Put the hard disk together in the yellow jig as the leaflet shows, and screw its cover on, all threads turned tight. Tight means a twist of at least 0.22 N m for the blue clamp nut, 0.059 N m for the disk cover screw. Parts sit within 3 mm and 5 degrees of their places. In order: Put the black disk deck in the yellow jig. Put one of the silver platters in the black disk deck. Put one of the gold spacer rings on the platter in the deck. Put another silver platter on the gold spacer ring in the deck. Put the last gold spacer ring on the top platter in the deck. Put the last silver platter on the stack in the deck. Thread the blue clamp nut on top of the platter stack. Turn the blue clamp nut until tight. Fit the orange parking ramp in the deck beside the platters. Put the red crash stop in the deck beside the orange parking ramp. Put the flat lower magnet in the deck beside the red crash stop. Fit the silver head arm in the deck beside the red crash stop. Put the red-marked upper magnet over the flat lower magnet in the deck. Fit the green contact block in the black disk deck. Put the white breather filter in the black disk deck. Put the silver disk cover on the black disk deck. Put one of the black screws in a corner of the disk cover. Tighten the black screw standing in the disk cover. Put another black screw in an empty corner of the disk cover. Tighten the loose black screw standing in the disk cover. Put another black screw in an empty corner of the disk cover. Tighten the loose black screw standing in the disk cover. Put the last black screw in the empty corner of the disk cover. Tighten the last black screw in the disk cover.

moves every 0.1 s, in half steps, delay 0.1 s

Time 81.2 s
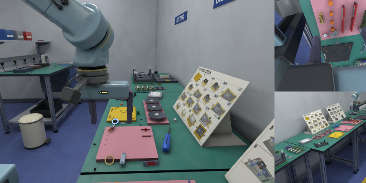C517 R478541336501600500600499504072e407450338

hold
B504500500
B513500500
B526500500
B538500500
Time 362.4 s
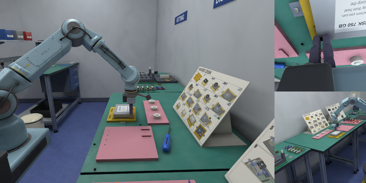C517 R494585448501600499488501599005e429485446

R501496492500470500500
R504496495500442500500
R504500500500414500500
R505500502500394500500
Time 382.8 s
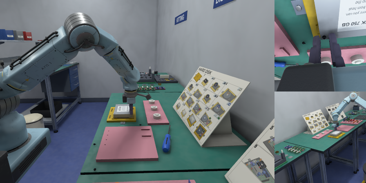C517 R494586446502600499487501599016e456487392

R500500500500500500495
R499500502499500502500
R498500505499502502484
hold
R498500504499500502500
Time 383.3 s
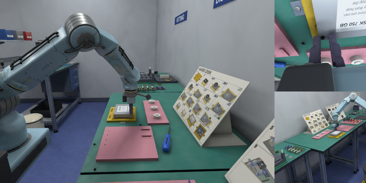C517 R494586447501600499488501599016e456487392

hold
hold
hold
hold
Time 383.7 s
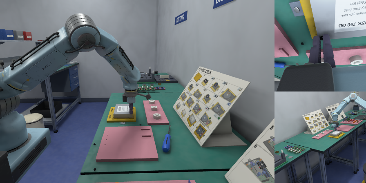C517 R494586448500600499488501599005e456488393

hold
hold
R500502500500520500500
R498502499500550500500e498496504
R498504499500576500500
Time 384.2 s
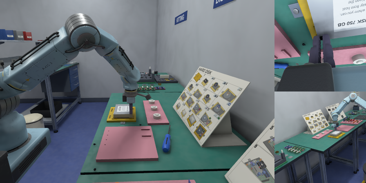C517 R494586448500600499499501600005e456487393

R498504499500594500500
R497504501498604499500
R497504501498606499500
R497504501500608500500
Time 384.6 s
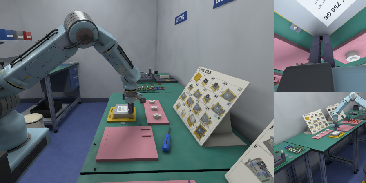C517 R493586448500600499564501577005e454485397

R499504502500610500500e488490527
R499504502497610501500
R499504502497612501500
R499506502497614501500
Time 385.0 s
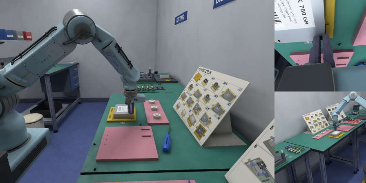C517 R493586448500600499600500505005e451482403

R499506502500616500500
R499506502500616500500e485494533
R500506500497614501500
R500506500498616504500
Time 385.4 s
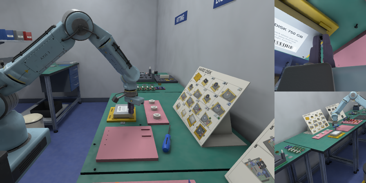C517 R494586449501600500568500427005e447479410

R500506500499614502500
R500506500499614502500
R500506500497616501500
R499506497499616502500e485504537
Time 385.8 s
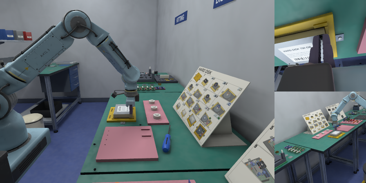C517 R494585449501600500489500401005e443478418

R499506497499614502500
R499506497499614502500
R499506497499616502500
R497506497499616502500e485508537
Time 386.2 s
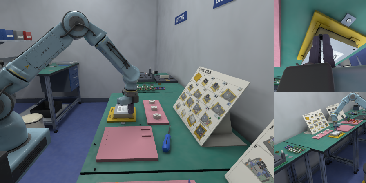C517 R495585449501600500418500443005e439479427

R496506498499616502500
R496506498499616502500
R496506498497616501500
R496506498497614501500
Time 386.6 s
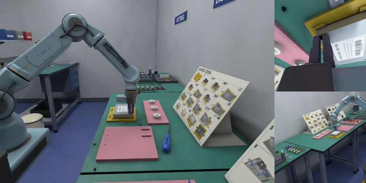C517 R495585448501600500404501527005e434480435

R496506498499614502500e482518540
R496506498499612502500
R496504498498596499500
R496504500498578499500
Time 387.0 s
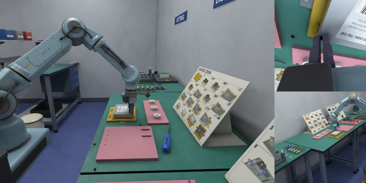C517 R494585448500600499455500589005e430484444

R496504500498552499500
R498504499499532502500
R498504499499514502500
hold
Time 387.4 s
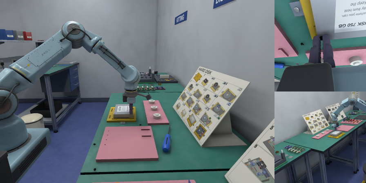C517 R494585448500600499488501599005e427487450

hold
R499502497501500498510
R501500494501496498500
R503498493499474497500
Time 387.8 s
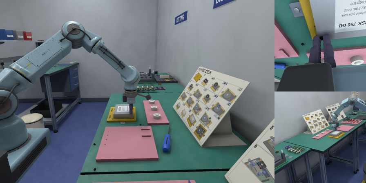C517 R494585448501600499488501599010e427487450

R503496497500448500500e512484473
R504498500500424500500
R506498501500408500500
R505500504500400500500
